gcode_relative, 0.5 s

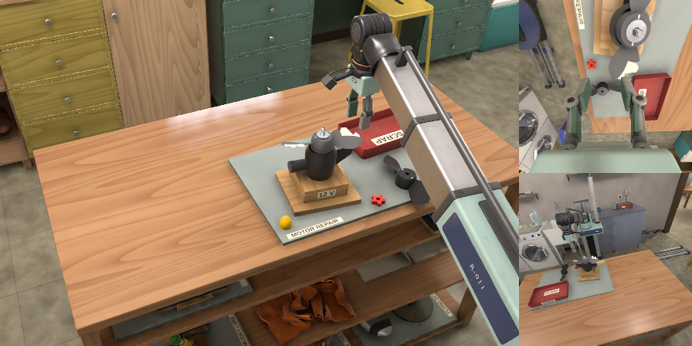R 760 -92 269, 0 0 -100, 100 -1 0, 45. Base. Camera -148 598 1044, 69 -32 -65, -42 -91 1

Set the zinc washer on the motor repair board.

G91 G1 X38.2 Y42.9 Z-44.1 A0.3 B-0.2 C-1.7 S45.0
